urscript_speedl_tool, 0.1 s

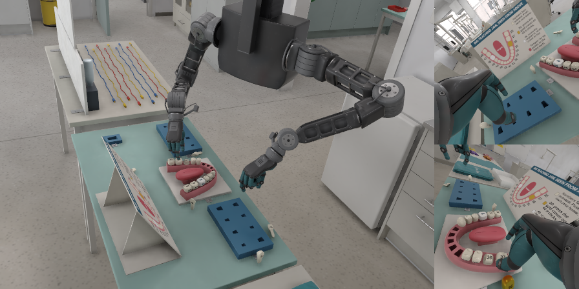R -64 977 1390, 20 98 -4, -19 -1 -98, 33, tips 15 13 124, 15 79 126, 6 43 74, -10 41 66. L 208 910 1115, 0 100 -1, 90 0 43, 28, tips 15 -17 124, 15 -77 125, 6 -43 74, -10 -40 66. Base. Camera 1082, 5 55 83, 100 -9 0

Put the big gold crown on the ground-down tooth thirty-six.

speedl(in_tool([-0.144, -0.086, -0.007, -0.37, 0.42, 1.31]), a=5) # right
rq_move(166) # right
set_thumb([0.000, 0.000, 0.000]) # right
set_index([0.000, 0.011, 0.000]) # right
set_middle([0.000, 0.000, 0.000]) # right
set_ring([0.000, 0.000, 0.000]) # right
speedl(in_tool([0.000, 0.000, 0.000, 0.00, 0.00, 0.00]), a=5) # left
rq_move(180) # left
set_thumb([0.000, 0.000, 0.000]) # left
set_index([0.000, 0.000, 0.000]) # left
set_middle([0.000, 0.000, 0.000]) # left
set_ring([0.000, 0.000, 0.000]) # left
set_base([0.000, 0.000, 0.00])
